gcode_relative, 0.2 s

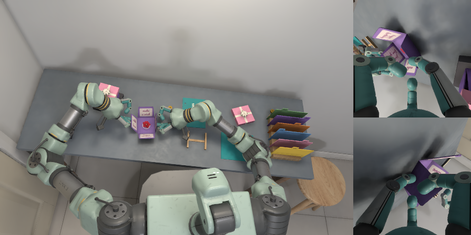R 485 79 817, 4 78 -63, 3 63 78, 10, tips 0 0 147, 17 9 108, -17 10 108. L 490 208 869, -3 -56 -82, 4 82 -57, 9, tips 0 0 146, 16 -10 108, -17 -9 108. Base. Camera -14 144 1929, 43 -12 -90, -6 -99 11

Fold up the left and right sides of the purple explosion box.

T1 G91 G1 X0.0 Y0.0 Z0.0 A0.0 B0.0 C0.0 S10.0
T2 G91 G1 X-0.3 Y-10.3 Z-0.4 A-2.5 B0.0 C0.0 S9.9
